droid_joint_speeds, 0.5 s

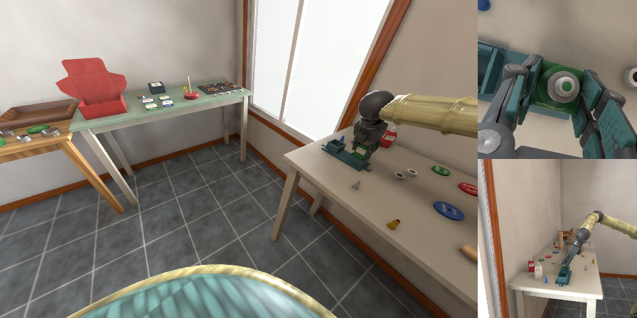R joints 115 11 70 87 85 75 88, 859 113 939, 49 -11 -86, -20 -98 0, 43. Torso joints 470. Base. Camera 108 62 1329, 52 57 -64, 74 -68 0

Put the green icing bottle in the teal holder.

[-0.04, -0.01, -0.03, 0.00, -0.04, -0.04, 0.03, 0.70, 0.000, 0.000, 0.000, 0.000]
